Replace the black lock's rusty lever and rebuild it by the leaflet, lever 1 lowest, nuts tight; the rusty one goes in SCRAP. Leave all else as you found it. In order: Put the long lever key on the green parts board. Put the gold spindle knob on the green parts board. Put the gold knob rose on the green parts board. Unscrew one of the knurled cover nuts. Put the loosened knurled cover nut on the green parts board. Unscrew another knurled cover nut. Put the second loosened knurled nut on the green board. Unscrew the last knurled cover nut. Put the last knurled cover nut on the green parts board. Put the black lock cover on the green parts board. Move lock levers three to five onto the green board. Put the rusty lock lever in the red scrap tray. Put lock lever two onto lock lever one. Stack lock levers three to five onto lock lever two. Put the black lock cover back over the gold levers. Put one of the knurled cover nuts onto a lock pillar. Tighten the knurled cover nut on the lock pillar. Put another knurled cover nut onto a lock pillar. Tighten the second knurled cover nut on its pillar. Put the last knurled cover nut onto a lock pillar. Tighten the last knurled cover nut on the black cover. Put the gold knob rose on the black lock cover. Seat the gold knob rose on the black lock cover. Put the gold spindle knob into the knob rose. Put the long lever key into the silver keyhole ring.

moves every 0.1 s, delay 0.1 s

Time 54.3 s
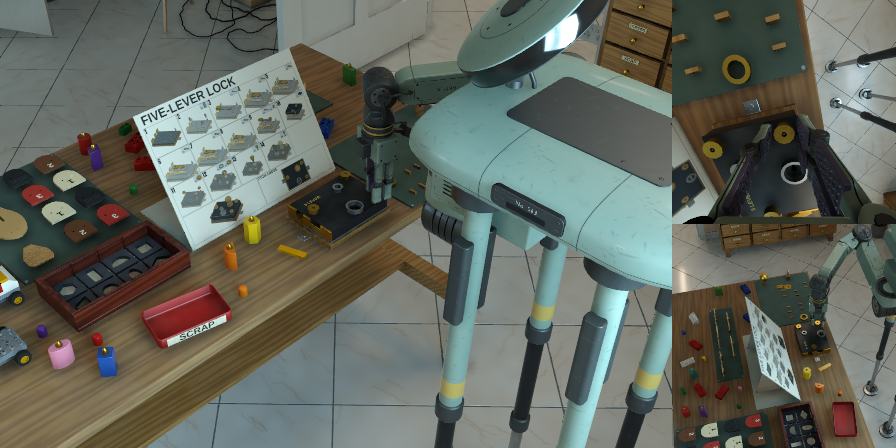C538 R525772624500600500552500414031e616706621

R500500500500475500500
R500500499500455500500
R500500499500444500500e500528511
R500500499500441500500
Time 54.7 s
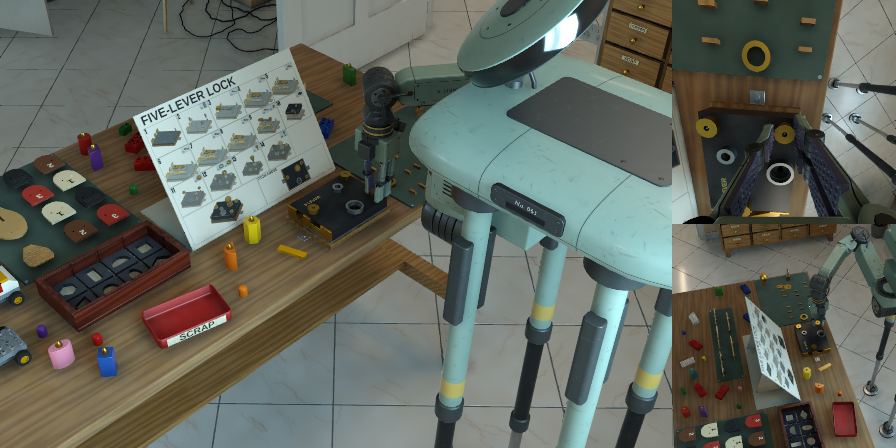C538 R525772624500600500588500453023e616714624

R500500499500442500500
R500500499500441500500
R500500500500442500500
R501500500500440499500e499511504
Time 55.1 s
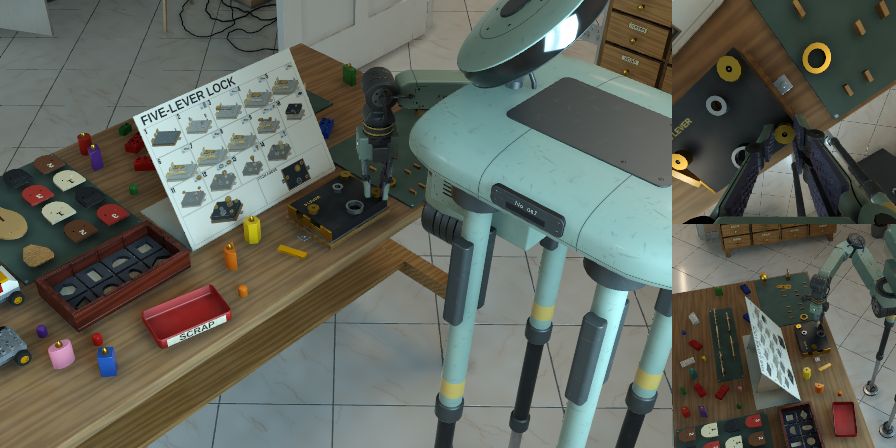C538 R525772624500600500597500523023e615721627

R501500500500441499500e499508503
R501500500500442499500e499501501
R500500500500442499500e500499501
R500500500500441500500e500493498
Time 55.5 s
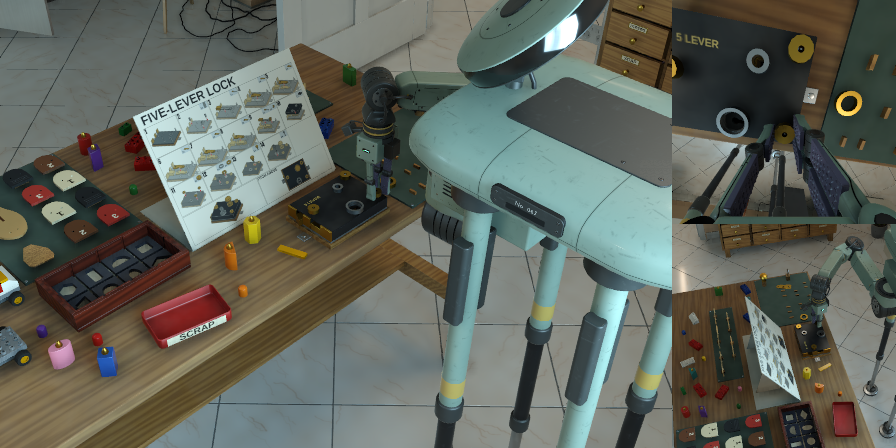C538 R525772623500600500539500592023e614725628

R500500500500441500500e500497499
R500500501500442500500e499503501
R500500501500441500500e499502501
R500500501500442500500e499505502
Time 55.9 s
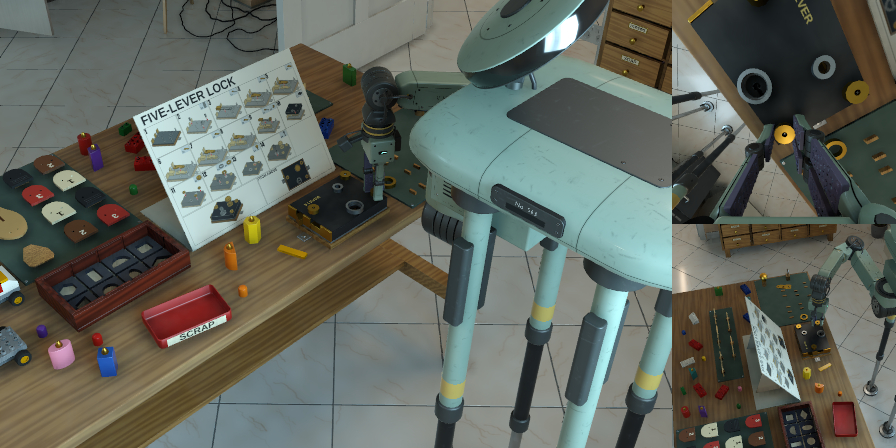C538 R525772623500600500467500594023e615725628

R500500501500443500500e500499500
R500500501500442500500e499499500
R499500501500442500500e500494499
R499500501500442500500e499501501
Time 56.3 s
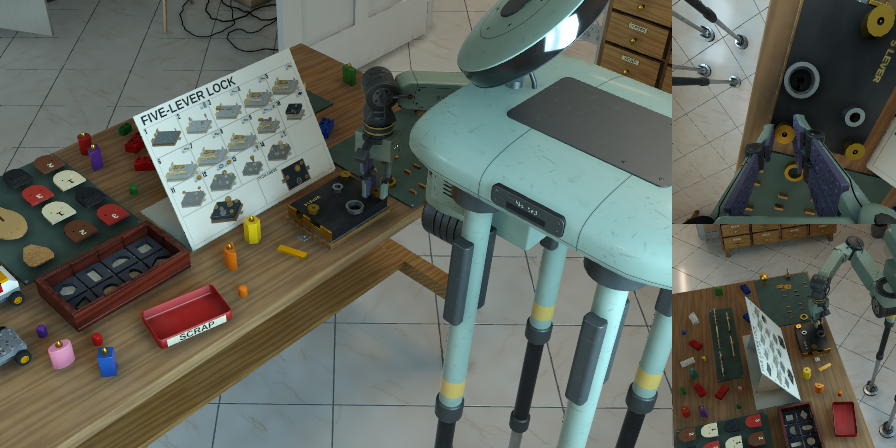C538 R525772623500600500408500539023e615725628

R499500500500442500500e500498500
R499500500500441500500e499501501
R499500500500443500500e499504502
R499500500500442500500e501499500
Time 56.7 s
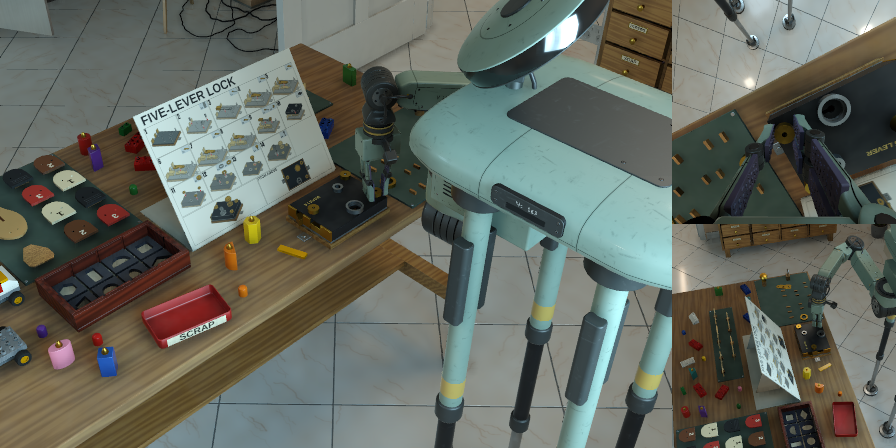C538 R526772624500600500409500459023e614725628

R499500500500441500500
R499500500500445500500
R499500500500466500500
hold
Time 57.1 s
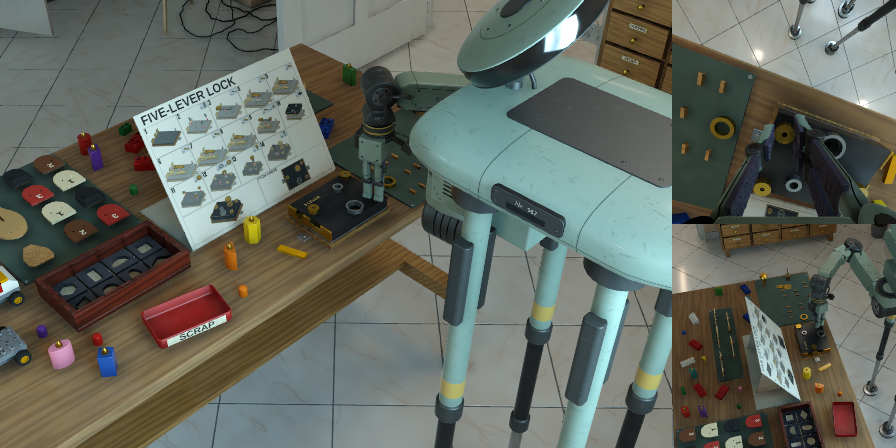C538 R525772624500600500464500407023e614728629

hold
R499500499500500500500
R499500499500500500510
R499500499500501501508
R500500499500506500500
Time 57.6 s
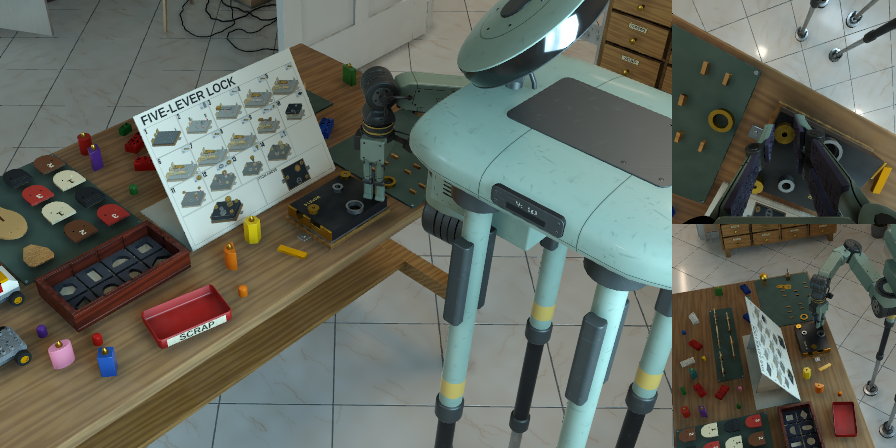C538 R525772624500600500470500405023e613730630

R501500500500525500500e502488496
R500500500500545500500
R500500500500556500500
R500500500500558500500e504474491
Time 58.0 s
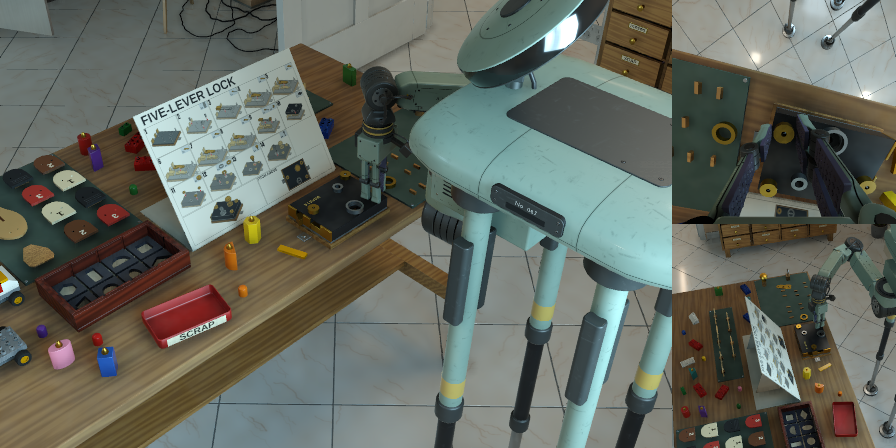C538 R525772624500600500440500420031e614725629

R500500501500558500500
R500499500500557501500
R500499500500558501500
R500500500500559500500
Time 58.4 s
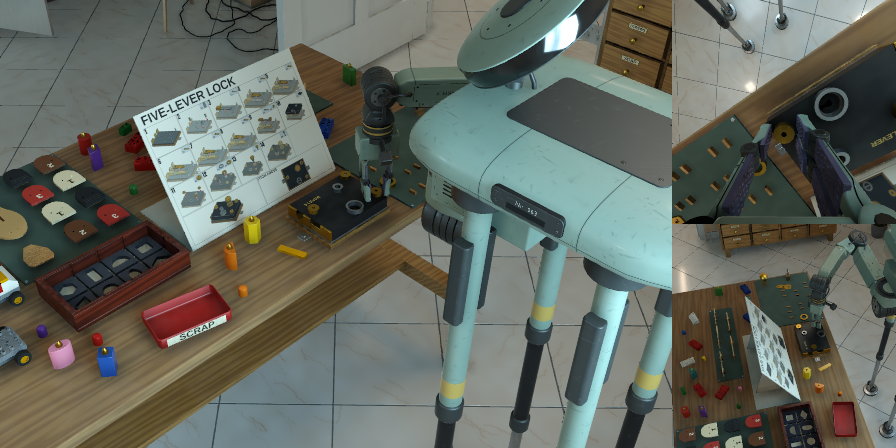C538 R525772624500600500401500489031e615715625

R500500500500559500500e500487495
R500500500500558500500e501491496
R500500500500559501500e501500499
R500500500500558500500e500496498
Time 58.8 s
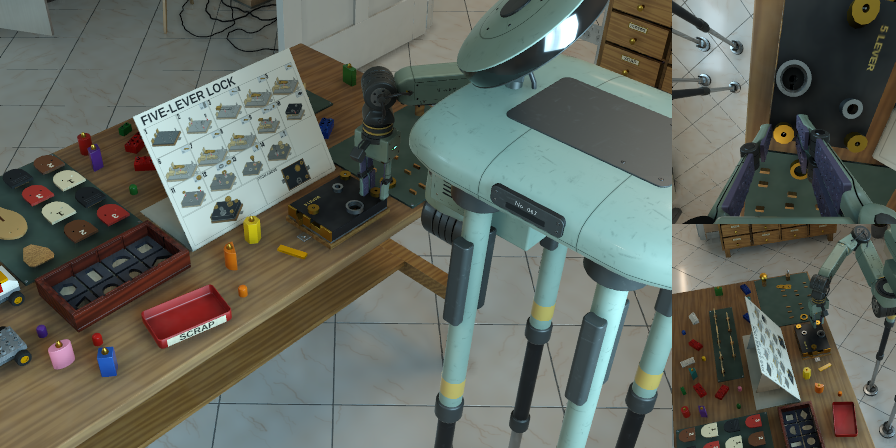C538 R525772624500600500426500567031e615708622

R500500500500557500500e500502501
R500500500500557500500e500501500
R500500500500558500500e500502501
R500500500500559500500e500498499
